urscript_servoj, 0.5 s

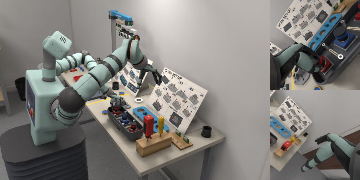R joints 46 132 -8 100 152 -90 42, 391 -405 1263, 0 1 -100, 100 0 0, 81, tips 13 -10 103, 18 89 104, 3 90 105. L joints 94 48 -89 125 73 -92 127, 453 52 892, -1 0 -100, -99 12 1, 26, tips 12 -19 104, 18 -58 106, 3 -57 104. Torso joints 210. Base. Camera -157 -1238 1746, 45 77 -46, 87 -50 1
servoj([0.8032, 2.3057, -0.1411, 1.7435, 2.6609, -1.5730, 0.7391]) # right
rq_move(0) # right
set_thumb([0.013, -0.010, 0.103]) # right
set_index([0.018, 0.089, 0.104]) # right
set_middle([0.003, 0.090, 0.105]) # right
servoj([1.6452, 0.8421, -1.5580, 2.1793, 1.2792, -1.6126, 2.2186]) # left
rq_move(171) # left
set_thumb([0.012, -0.019, 0.104]) # left
set_index([0.018, -0.058, 0.106]) # left
set_middle([0.003, -0.057, 0.104]) # left
set_torso([0.210])
set_base([0.000, 0.000, 0.0000])

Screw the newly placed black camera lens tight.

servoj([1.6056, 1.0289, -1.5602, 2.0561, 1.4383, -0.7668, 0.6496]) # left
rq_move(219) # left
set_thumb([0.015, -0.035, 0.100]) # left
set_index([0.017, -0.047, 0.102]) # left
set_middle([0.003, -0.055, 0.103]) # left
set_base([0.000, 0.000, -0.0003])
